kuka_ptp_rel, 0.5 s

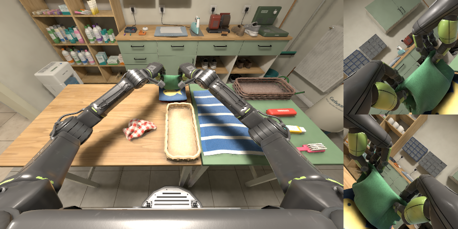R joints 60 24 -53 83 27 -42 27, 691 -54 139, 54 19 -82, 73 39 57, 0, tips 20 45 121, 17 62 126, 4 57 125, -13 53 121, -28 55 109. L joints 61 25 -55 83 26 -41 31, 692 57 142, 54 -18 -82, -73 37 -57, 1, tips 18 -43 122, 23 -61 127, 3 -58 126, -12 -52 122, -28 -53 110. Torso joints 347. Base. Head 0 50. Camera 101 0 511, 64 0 -77, 0 -100 0

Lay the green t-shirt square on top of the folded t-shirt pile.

R: PTP_REL {A1 -3.97, A2 1.99, A3 0.31, A4 5.14, A5 -1.37, A6 -2.27, A7 2.16}
L: PTP_REL {A1 -4.13, A2 1.41, A3 0.38, A4 5.18, A5 -2.44, A6 -2.54, A7 2.52}
L: GRIP(0.0)
